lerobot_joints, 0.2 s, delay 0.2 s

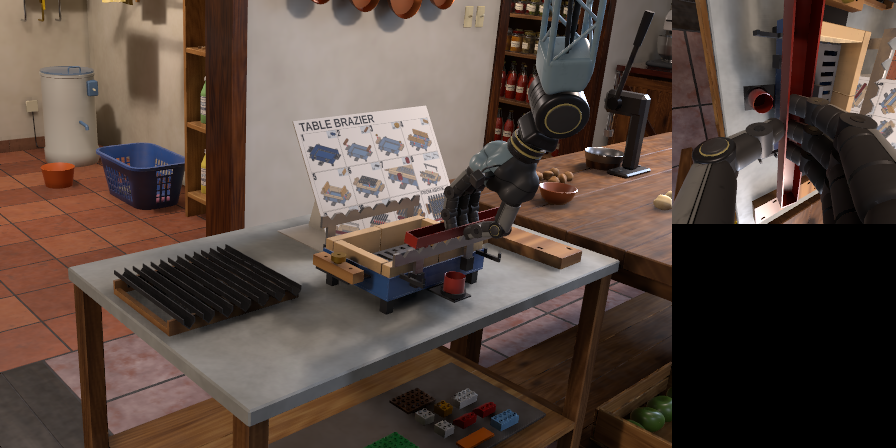R joints -29 35 -42 143 -36 -26 52, 576 -92 168, 49 -13 -86, 83 -24 50, 0, tips 0 -11 174, 30 9 178, 0 9 177, -30 9 177. Torso joints 630. Base. Camera 116 1109 599, 49 -81 -33, -84 -54 5
{"j1.pos": -29.3, "j2.pos": 34.8, "j3.pos": -41.7, "j4.pos": 143.3, "j5.pos": -35.7, "j6.pos": -26.3, "j7.pos": 52.4, "grip.pos": 0, "thumb_x.pos": 0.0, "thumb_y.pos": -11.0, "thumb_z.pos": 174.4, "index_x.pos": 30.3, "index_y.pos": 8.9, "index_z.pos": 177.6, "middle_x.pos": 0.0, "middle_y.pos": 9.1, "middle_z.pos": 177.5, "ring_x.pos": -30.3, "ring_y.pos": 9.2, "ring_z.pos": 177.5, "t1.pos": 629.9, "forward.pos": 0.0, "left.pos": 0.0, "turn_left.pos": 0.0}

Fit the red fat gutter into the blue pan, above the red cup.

{"j1.pos": -29.1, "j2.pos": 36.1, "j3.pos": -41.4, "j4.pos": 143.2, "j5.pos": -35.1, "j6.pos": -27.3, "j7.pos": 52.3, "grip.pos": 0, "thumb_x.pos": 0.0, "thumb_y.pos": 7.8, "thumb_z.pos": 165.1, "index_x.pos": 30.3, "index_y.pos": -1.4, "index_z.pos": 173.3, "middle_x.pos": 0.0, "middle_y.pos": -0.2, "middle_z.pos": 173.0, "ring_x.pos": -30.3, "ring_y.pos": -1.6, "ring_z.pos": 172.7, "t1.pos": 629.8, "forward.pos": 0.0, "left.pos": 0.0, "turn_left.pos": 0.0}
